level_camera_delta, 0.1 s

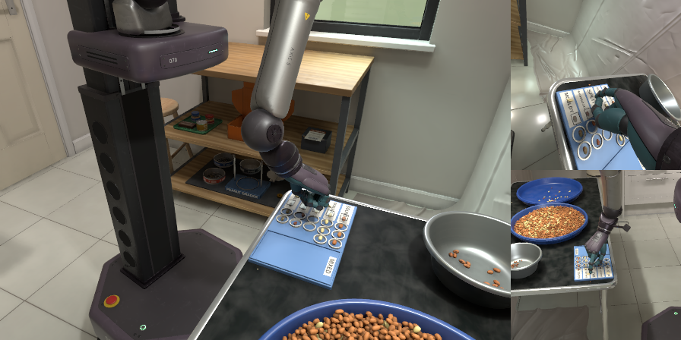R 112 464 607, -4 100 -1, 96 5 28, 0, tips 32 78 94, 29 109 121, 6 40 64, -10 38 59, -22 37 55. Base. Camera 486, 1 51 86, 100 -1 0

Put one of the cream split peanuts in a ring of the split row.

R504500501t500500500i500500500m500500500r500500500l501500500
